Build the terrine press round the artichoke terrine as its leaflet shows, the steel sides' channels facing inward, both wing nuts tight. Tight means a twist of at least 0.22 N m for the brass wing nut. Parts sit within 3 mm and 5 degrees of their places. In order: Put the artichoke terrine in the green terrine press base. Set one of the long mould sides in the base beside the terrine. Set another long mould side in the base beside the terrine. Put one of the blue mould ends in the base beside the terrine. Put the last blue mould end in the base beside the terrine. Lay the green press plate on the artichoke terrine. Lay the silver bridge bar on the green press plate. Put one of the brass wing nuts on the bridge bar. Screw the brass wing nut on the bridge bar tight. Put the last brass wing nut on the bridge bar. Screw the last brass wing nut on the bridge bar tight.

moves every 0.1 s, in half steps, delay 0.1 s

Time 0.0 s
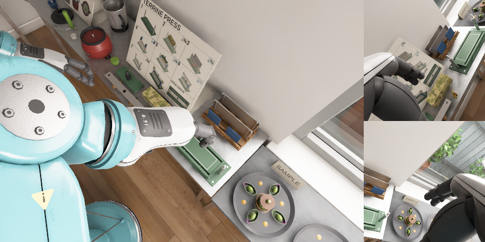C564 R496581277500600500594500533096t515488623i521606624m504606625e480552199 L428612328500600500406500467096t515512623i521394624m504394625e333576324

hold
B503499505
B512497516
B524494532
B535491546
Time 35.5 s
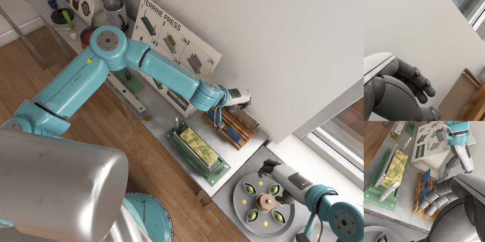C564 R564646273500600500460500592055t515512624i524581625m506582625e567624187 L553662344521596516415526455016t515469625i524438625m507438625e455607354

L525538523500468494500
L514536514501486498500
L505524509
L502510501
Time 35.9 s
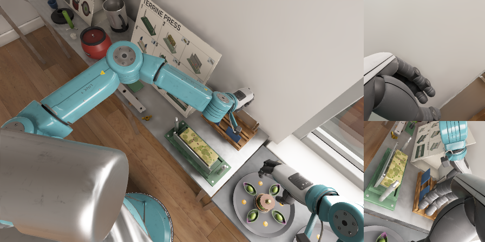C564 R564646273500600500460500592055t515512624i524581625m506582625e567624187 L558669349522595521430530435016t515469625i524438625m507438625e463613348

hold
hold
L502514505
L505528509501500498500
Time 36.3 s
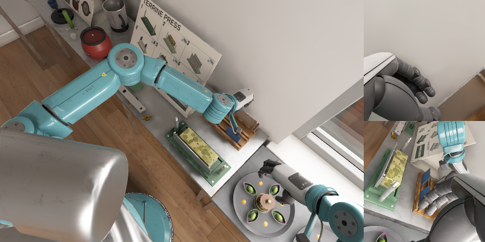C564 R564646273500600500460500592055t515512624i524581625m506582625e566624187 L559670349522595521430531435016t515469625i524438625m507438625e463615348

L505532509
L504526506
L503514503
hold
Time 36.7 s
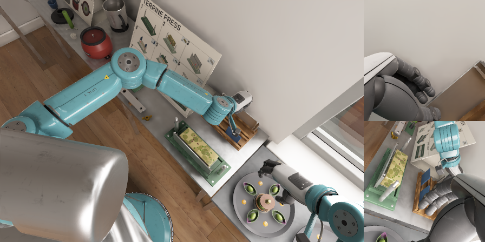C564 R564646273500600500460500592055t515512624i524581625m506582625e566624187 L560676351523595521431531435016t515469625i524438625m507438625e464618347

hold
L500500500t500496500i500503500m500503500
Lt500494500i500505500m500505500
Lt500494500i500505500m500505500
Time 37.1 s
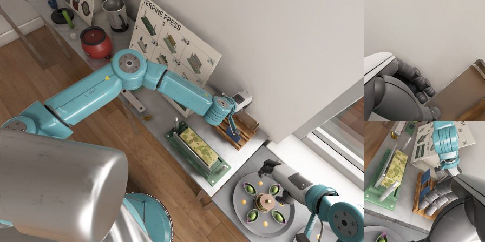C564 R564646273500600500460500592055t515512624i524581625m506582625e566624187 L560676351523595521431531435013t515467625i524439625m507439625e464618347

Lt500494500i500505500m500506500
Lt500494500i500505500m500506500
Lt500494500i500506500m500506500
Lt500495499i499502500m500502499
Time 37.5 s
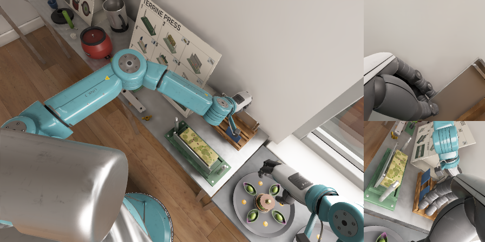C564 R564646273500600500460500592055t515512624i524581625m506582625e566624187 L560676351523595521431531435002t515462626i524445626m507445626e464618347

Lt500490496i499503498m499503497
Lt501485494i498505497m499505496
Lt501485494i498506497m499507496
hold
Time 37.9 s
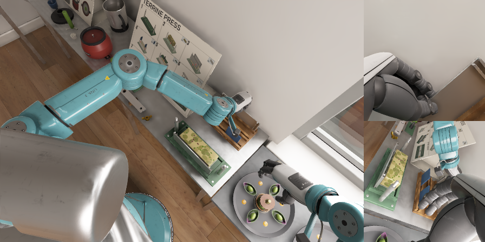C564 R564646273500600500460500592055t515512624i524581625m506582625e566624187 L560676351523595521431531435000t515460625i524445625m506445625e464618347

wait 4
L501498503
hold
L500498500
hold
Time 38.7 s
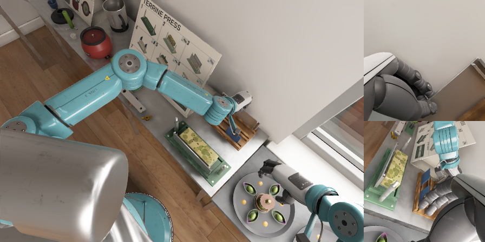C564 R564646273500600500460500592055t515512624i524581625m506582625e566624187 L560676351523595521431531435000t515460625i523445625m506445625e464618347

L500494500
L499474497
L495448496e494464504
L490416492e489446506
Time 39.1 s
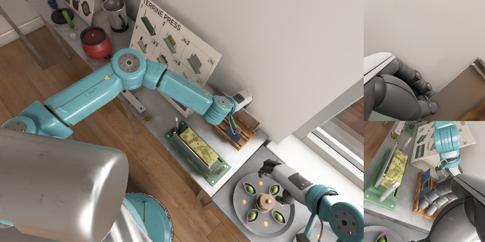C564 R564646274500600500460500592055t515512624i524581625m506582625e566624187 L560674351523595521431531435000t515460624i523445625m506445625e464617347

L484398485e484438507
L465406469497500503500e477438510
L444426450493500506500e471444512
L425458434492500510500e471460514
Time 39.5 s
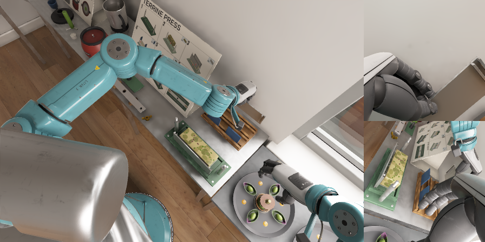C564 R564646273500600500460500592055t515512624i524581625m506582625e566624187 L554654346522595520431530435000t515460624i523445625m506446625e458603350

L414484423489500511500e474468511
L409498419489500513500
L409504421489498513500
L419522432490498513500
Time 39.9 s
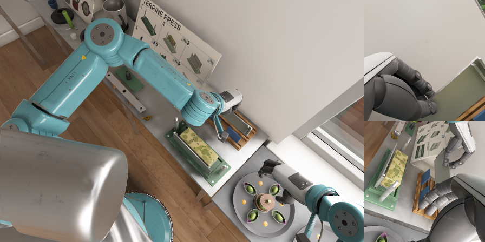C564 R564646273500600500460500592055t515512624i524581625m506582625e566623187 L539650332516598514429522433000t515460625i523445625m506446625e454598352

L438540445491500512500e502506501
L464562466e512522498
L486576486e515536500
L497566497
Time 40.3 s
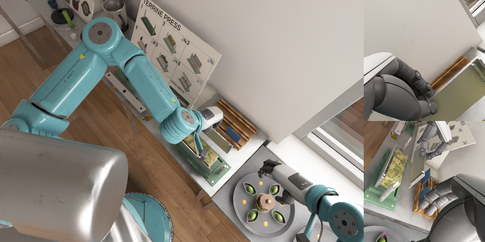C564 R564646273500600500460500592055t515512624i524581625m506582625e566624187 L525658320510599509428514432000t515460625i523445625m506446625e454600353

L501546498
L500524500
L500508500
hold
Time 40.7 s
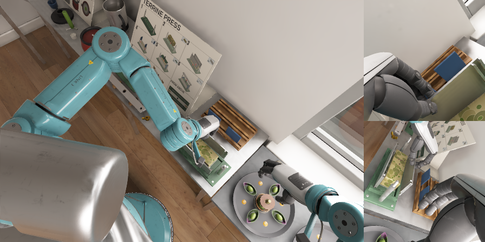C564 R564646273500600500460500592055t515512624i524581625m506582625e566624187 L525669320510599509428513432000t515460625i523445625m506446625e456606353

hold
L498500499
L497504497500502500500
L493506495500504500500
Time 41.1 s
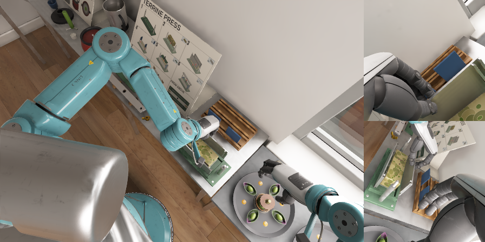C564 R564646273500600500460500592055t515512624i524581625m506582625e566624187 L525669320510599509428513432000t515460625i523445625m506446625e456606353

L493506495500504500500
L495508496498504499500
L497510497
L499510497
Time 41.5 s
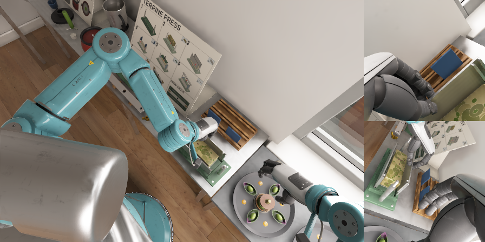C564 R564646273500600500460500592055t515512624i524581625m506582625e566624187 L524670319510599508426513434000t515460625i523445625m506446625e455607353

L500508500
L500510500
L500510500502500501500
L499510497503500499500
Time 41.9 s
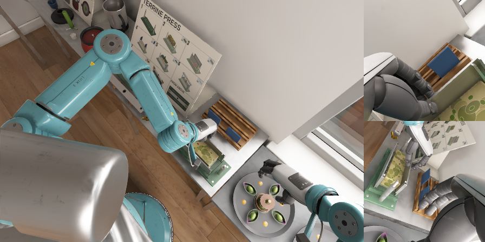C564 R564646273500600500460500592055t515512624i524581625m506582625e566624187 L524673318510599508426513434000t515460625i523445625m506446625e456609353

L499510497
L498508499501500498500
hold
hold
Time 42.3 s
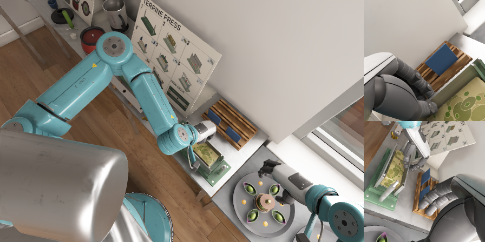C564 R564646273500600500460500592055t515512624i524581625m506582625e566624187 L524675318511599509426514434000t515460625i523445625m506446625e456610353

L500500500t500490496i500505498m500504498
Lt500497499i500502499m500502499
Lt500501500i500499500m500499500
Lt500501500i499498500
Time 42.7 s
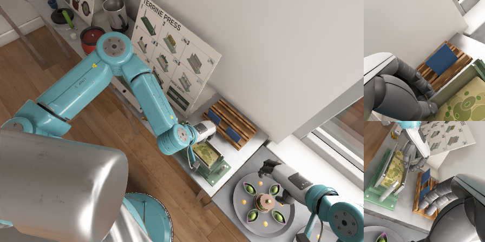C564 R564646273500600500460500592055t515512624i524581625m506582625e566624187 L524675318511599509426514434001t515461625i524445625m506445625e456610353

Lt500501500i499498500m500498500
Lt500502500i500498500m500498500
Lt500507500i500495500m500494500
Lt500509500i500494500m500494500
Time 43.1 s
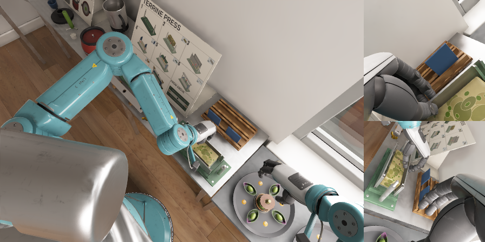C564 R564646273500600500460500592055t515512624i524581625m506582625e566624187 L524675318511599509426514434005t515462625i523442625m506443625e456610353

Lt500509500i500497500m500496500
Lt500507500i501499500
L500498500
L500478500e496478500
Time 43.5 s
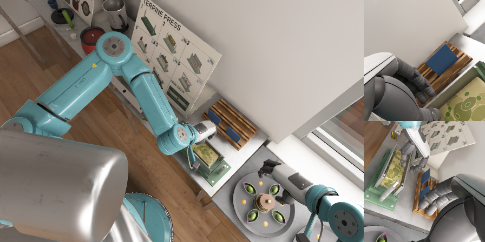C564 R564646273500600500460500592055t515512624i524581625m506582625e566624187 L524675318511599509426514434018t515470624i524438625m506438625e456610353

L502454505t501500500
L515440527497498503500t500497500
L532444556494496509500
L549458582491496512500
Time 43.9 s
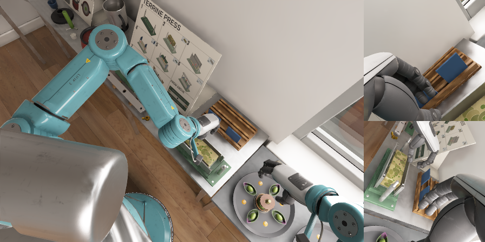C564 R564646273500600500460500592055t515512624i524581625m506582625e566624187 L526665322510599508426512433018t515471624i524438625m506438625e454605354

L556478593489496513500e489494506
L547510583492498510500t500499500
L536536561495498507500
L519548533
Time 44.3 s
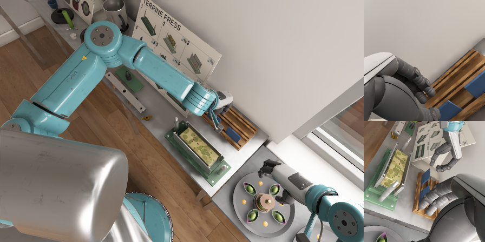C564 R564646273500600500460500592055t515512624i524581625m506582625e566624187 L535663339501600501427501431016t515469624i524438625m506438625e451603355

L506540511
L500522500
hold
L500502500500500500500
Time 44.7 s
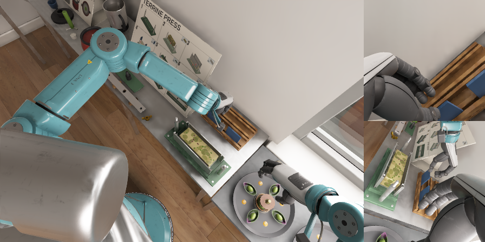C564 R564646273500600500460500592055t515512624i524581625m506582625e567624187 L537670342500600501428500431016t515469624i524438625m506438625e453609356

hold
L500502500
L500516500
L498530499498500499500
L498534499
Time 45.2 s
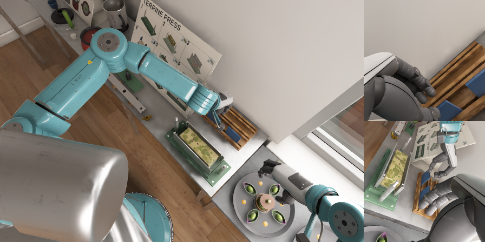C564 R564646273500600500460500592055t515512624i524581625m506582625e566624187 L537672342500600500428500431016t515469624i524438625m506438625e453609356

L497530501
L500516500
L500506500
hold
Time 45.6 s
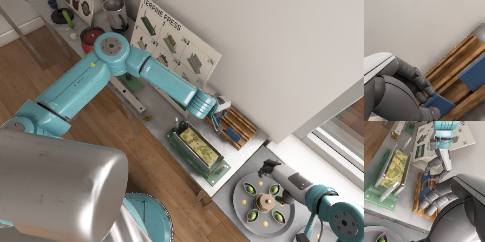C564 R564646273500600500460500592055t515512624i524581625m506582625e567624187 L536677342500600500428500431016t515469624i524438625m506438625e453613356

Lt500498500i500502500m500503500
Lt500496500i500504500m500505500
Lt500496500i500505500m500505500
Lt500496500i500505500m500505500
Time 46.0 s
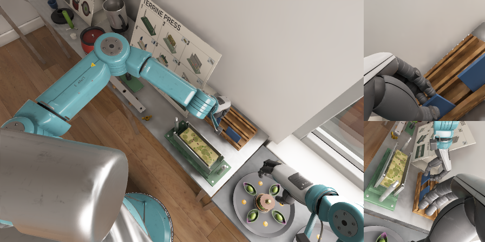C564 R564646273500600500460500592055t515512624i524581625m506582625e567624187 L537677342500600500428500431010t515466624i524441625m506441625e453613356

Lt500496500i500505500m500505500
Lt500496500i500505500m500505500
Lt500496500i500505500m500505500
Lt500497499i499501499m500501499
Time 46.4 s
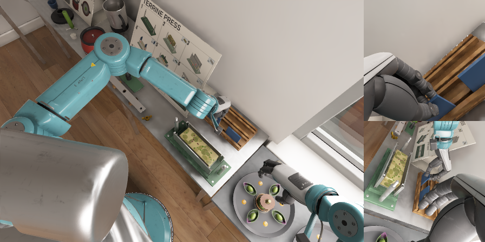C564 R564646273500600500460500592055t515512624i524581625m506582625e567624187 L537677342500600500428500431002t515463625i524446626m507446626e453613356

Lt501491496i499502498m499503497
Lt501486495i498504498m499505497
Li499505498m499506497
Lt501489496i499506498
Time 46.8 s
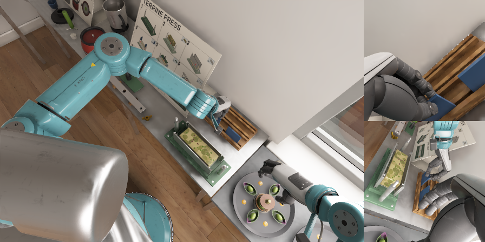C564 R564646273500600500460500592055t515512624i524581625m506582625e567624187 L537677342500600500428500431000t515461624i524446625m506446625e453613356

hold
hold
L500474500
L498444499500504500500e494464500
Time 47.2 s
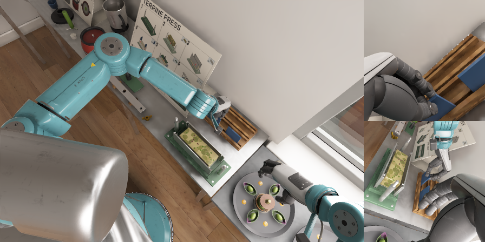C564 R564646274500600500460500592055t515512624i524581625m506582625e567624187 L537676342500600500428500431000t515461624i524446625m506446625e453612356

L495418496500518500500e478448506
L490406492499534502500
L484414487499548502500
L476432484500558500500
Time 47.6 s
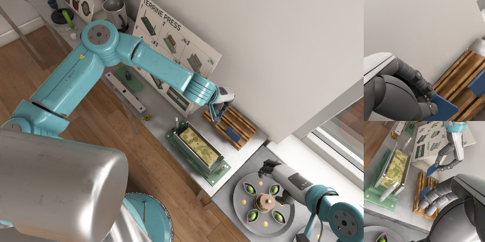C564 R564646273500600500460500592055t515512624i524581625m506582625e567624187 L535660341500600500417500444000t515461624i524446625m506446625e449604357

L464454482501564498500
L456468481499564497500
L446484479498564499500e438510527
L440496478498564499500e439512523
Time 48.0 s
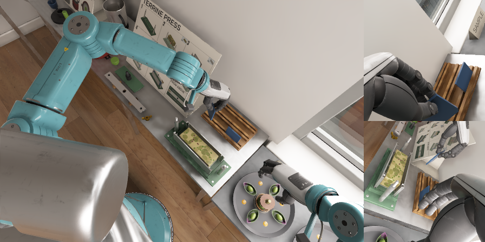C564 R564646273500600500460500592055t515512624i524581625m506582625e566624187 L527651337501600500401501487000t515461624i524446625m506446625e437603363

L438502478498564499500
L436502477498564499500
L435504479498564499500
L435504479498564499500
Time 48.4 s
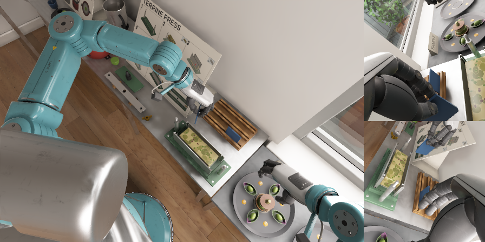C564 R564646273500600500460500592055t515512624i524581625m506582625e566624187 L512651331502600499408502538000t515461624i524446625m506446625e422608368

L438506478498562499500
L443510480498558499500
L462522487498540499500
L480530492497522501500
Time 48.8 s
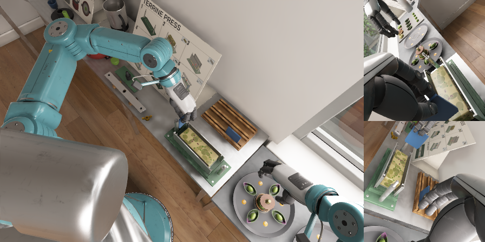C564 R564646273500600500460500592055t515512624i524581625m506582625e566624187 L502652327503600498427504569000t515461624i524446625m506446625e418613369

L491524496
hold
hold
hold
hold
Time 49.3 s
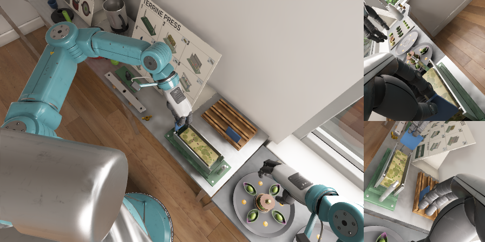C564 R564646273500600500460500592055t515512624i524581625m506582625e566624187 L500656327503600497431504573000t515461624i524446625m506446625e417616369

hold
L500502500
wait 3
L500502500501500498500
L499506497500500496500
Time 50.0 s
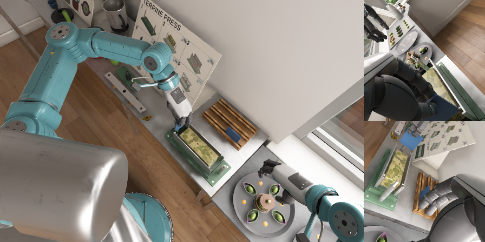C564 R564646273500600500460500592055t515512624i524581625m506582625e566624187 L500656327502600497431504573000t515461624i524446625m506446625e417616369

L499510497500500496500e488502502
L498512499e496500500
L500512500501498498500e496502500
L500510500e496504500
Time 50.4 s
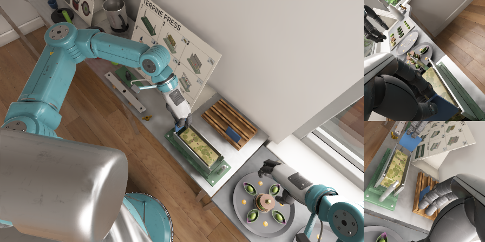C564 R564646273500600500460500592055t515512624i524581625m506582625e567624187 L500658326505600497432506573000t515461624i524446625m506446625e416617369

L500510500e500504500
L500512500e500504500
L500512500
L500512500
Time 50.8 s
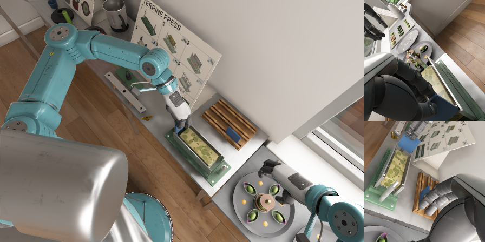C564 R564646273500600500460500592055t515512624i524581625m506582625e566624187 L500661326505600497431506572000t515461624i524446625m506446625e415618369

L500512500
L500512500
L500510500
L500510500
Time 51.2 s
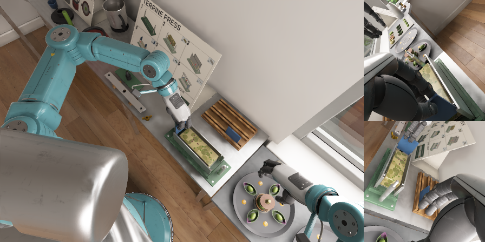C564 R564646273500600500460500592055t515512624i524581625m506582625e566624187 L500663326506600497431506572000t515461624i524446625m506446625e415619369

L500512500i498506498m500507497
L500512500
L500512500
L500512500
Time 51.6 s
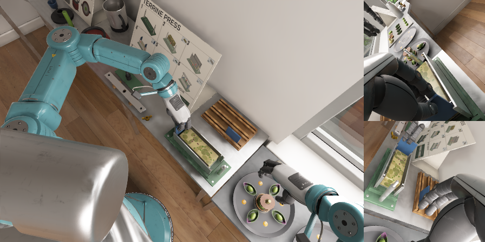C564 R564646273500600500460500592055t515512624i524581625m506582625e566624187 L500665326506600497431506572000t515461624i524447625m506447625e415620369

L500512500
L500510500
L500510500
L500512500
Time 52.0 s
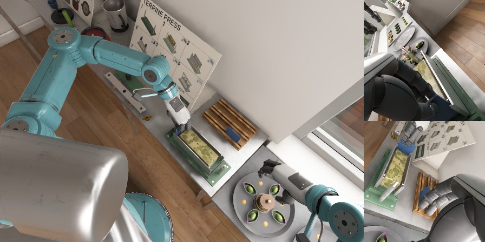C564 R564646273500600500460500592055t515512624i524581625m506582625e566624187 L500668326506600497431506572000t515461624i523447625m506447625e415621369

L498512499
L498512499
L500510500
L502510501
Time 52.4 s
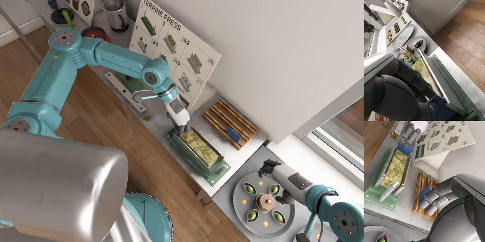C564 R564646273500600500460500592055t515512624i524581625m506582625e566624187 L500670326505600497431506572000t515461624i523447625m506447625e415622369

L500512500
L500512500
L500508500
hold
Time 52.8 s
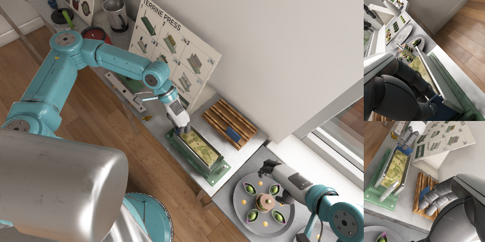C564 R564646273500600500460500592055t515512624i524581625m506582625e566624187 L500673326506600497431506572000t515461624i523447625m506447625e415624369

hold
Lt500492497i499504498m500505497
Lt500497499i500501499m500502499
Lt500501500i500499500m500499500
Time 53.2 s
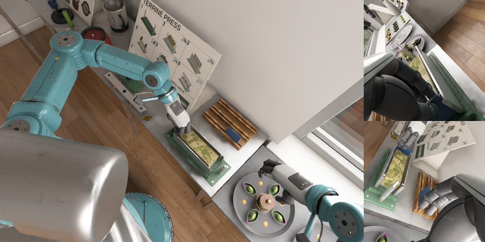C564 R564646273500600500460500592055t515512624i524581625m506582625e566624187 L500673326506600497431506572000t515462624i523447625m507447625e415624369

Lt500501500i500499500m500498500
Lt500502500i500498500m500498500
Lt500502500i500497500m500498500
Lt500505500i500493500m500493500
hold
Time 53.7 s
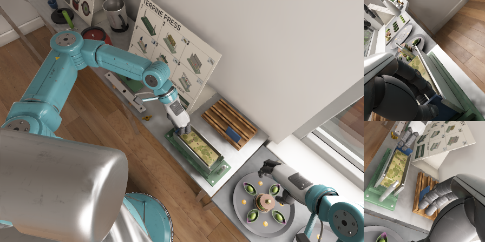C564 R564646273500600500460500592055t515512624i524581625m506582625e566624187 L500673326506600497431506572008t515466624i524442625m507442625e415624369

hold
hold
R499500504500502500500t500504500i500497500m500497500 L500498500
R495506524500516500500t500509500i500492500m500491500 L500478500
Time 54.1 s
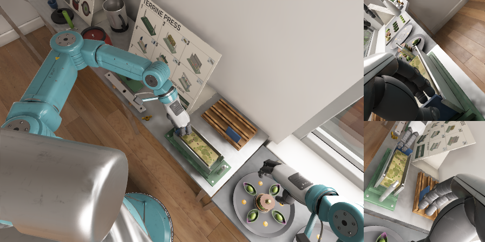C564 R564646274500600500460500592055t515512624i524581625m506582625e566624187 L500673326506600497431506572015t515468624i524438625m507438625e415624369

R487512549500530500500t500513500i500488500m500488500 L499450502
R481518574500546500500t500511500i500488500m500488500 L499422504e497460501
R477524592500558500500t500510500i500488500m500489500 L492408514500496500500t500504500i500496500m500497500e494452500
R476526600501564498500t500508500i500494500m500495500 L475422546501486503500t500509500i500491500m500491500e463462501
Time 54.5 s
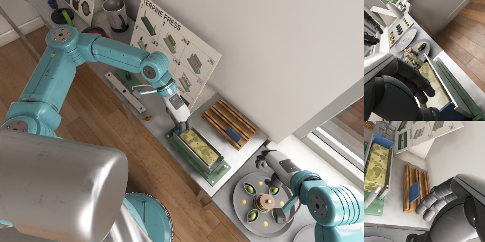C564 R561649285500600499485501599029t515524624i524568626m506568626e568624193 L500661327506600497431506572016t515469624i524438625m507438625e415619369

R475524602503564499500t500503500i500496500m500496500 L456448579500478504500t500512500i500488500m500489500e434478500
R473524601503566499500t500499500m500499500 L446466599500472506500
R475524602501566498500t501506498i500495498m500495498 L444472603502472507500i500496500m500496500
R475526602501566498500t500502500i500499500m500499500 L450478594502474505500
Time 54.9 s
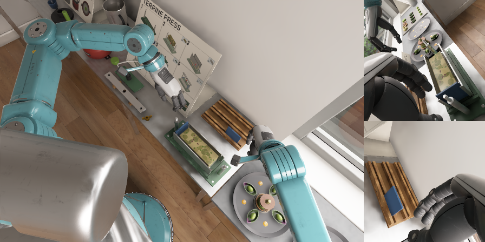C564 R555655309500600499537501593017t515530624i524561625m506562625e568625219 L489650346502600498418503557039t515480624i524426625m507426625e400614369

R476530600501564498500t501505499i500498499m500497499 L457480582502476505500
R479544586501554498500t501511497i499495499m500495498 L468486560502482505500
R485560565501542498500t500499500i500502500m500501500 L478490539503488503500
R492562536501524498500 L491496518
